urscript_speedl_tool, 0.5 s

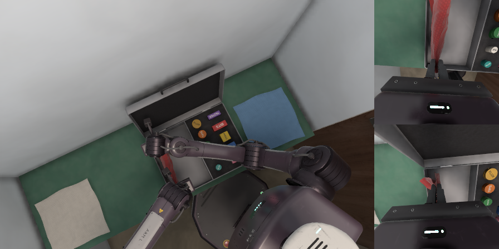R -120 1176 136, -8 98 16, 90 0 44, 2. L -37 1176 -35, -7 99 15, 90 0 43, 8. Base. Camera 2110, 0 98 18, 100 0 0

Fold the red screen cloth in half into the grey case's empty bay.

speedl(in_tool([-0.008, 0.048, 0.040, 0.08, 0.00, 0.02]), a=5) # right
rq_move(255) # right
speedl(in_tool([-0.007, 0.049, 0.041, 0.08, 0.00, 0.02]), a=5) # left
rq_move(245) # left
set_base([0.000, 0.000, 0.000])
